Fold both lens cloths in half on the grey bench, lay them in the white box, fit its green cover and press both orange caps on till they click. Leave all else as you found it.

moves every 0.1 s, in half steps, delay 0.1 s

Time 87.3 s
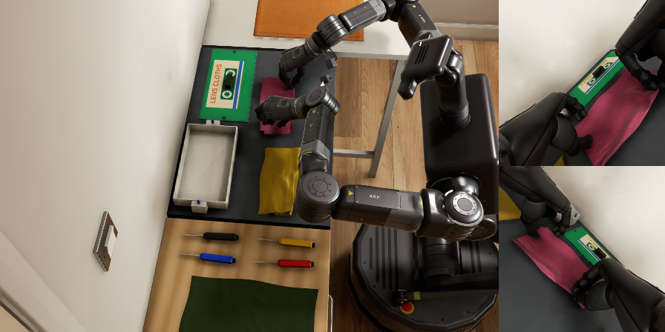C557 R516842548493600499401493487000t515539625i525547625m507547625r490543556l478542551e603811602 L501840512477597510589526463034t515478624i524428626m507429625r490460566l479461559e526794418

L498504498
L488500500
L478500502
L474500500t501499500
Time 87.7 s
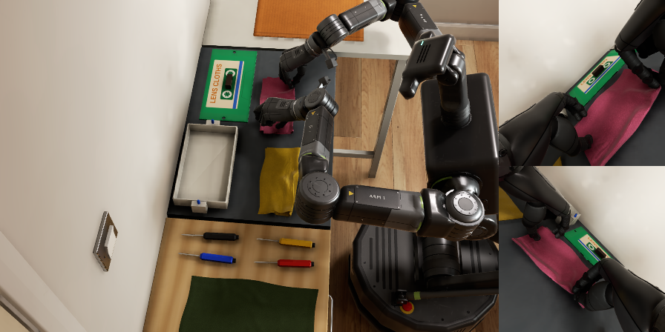C557 R516842548493600499401493487000t515539625i525547625m507547625r490543556l478542551e603811602 L499842512476597510589526463035t515478624i524429626m507429625r490460566l479461559e526795418

L476500500
L480500499
L488496500
L500484498500500500500
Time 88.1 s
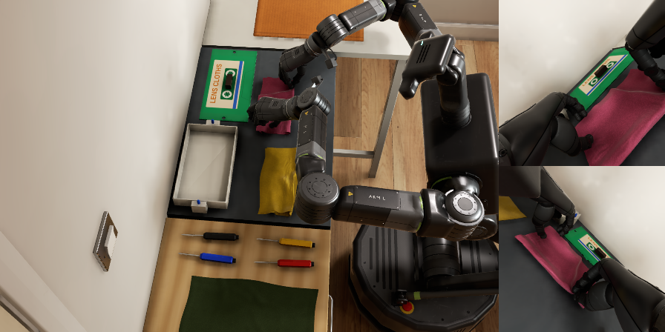C557 R516842548493600499401493487000t515539625i525547625m507547625r490543556l478542551e603811602 L495842513476597510589526463035t516478624i524429626m507429625r490460566l479461559e526796419

L512472496500500498500t499499500
L533470491496500490500e502476500
L555478487493500483500t499500500e502476500
L566484483492500479500e502480502
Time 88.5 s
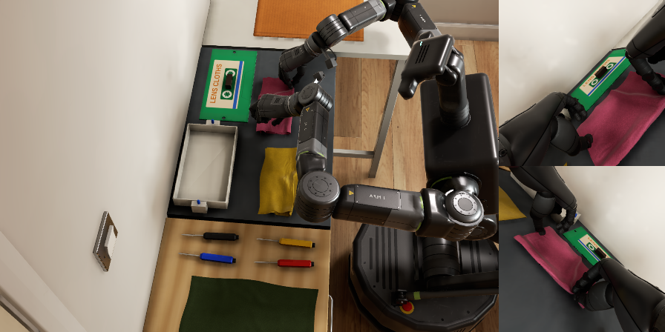C557 R516842548493600499401493487000t515539625i525547625m507547625r490543556l478542551e603811602 L499838512480598508590521463034t515477624i524429626m507429625r490460566l479461559e526793418

L568488483492500479500e502486502
L554492485493500483500
L537494490494500489500
hold
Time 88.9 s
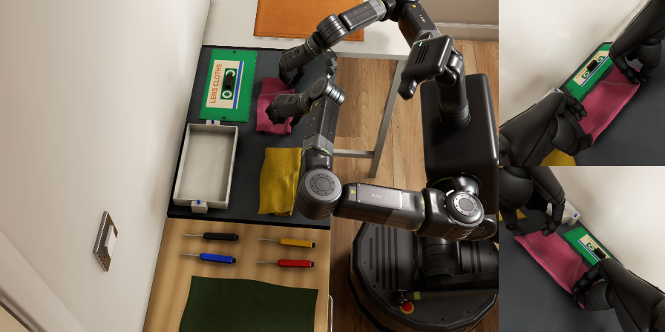C557 R516842548493600499401493487000t515539625i525547625m507547625r490543556l478542551e603811602 L511837509493600503592508462034t515477624i524429626m507429625r490460566l479461559e527790418

L508498497
L502498498500500498500
hold
hold
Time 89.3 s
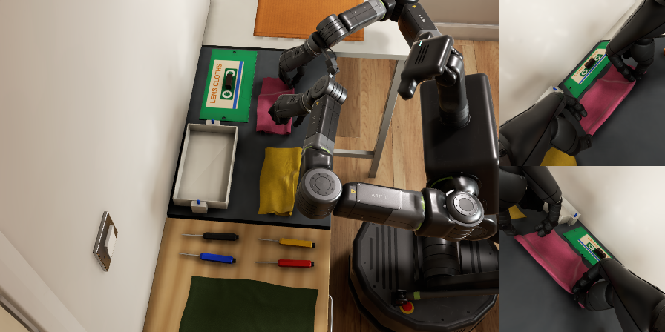C557 R516842548493600499401493487000t515539625i525547625m507547625r490543556l478542551e603811602 L513837508495600502592505462034t515477624i524429626m507429625r490460566l479461559e527789418

hold
L504506499
L504514501500500502500
L507526503
L507530503502500502500
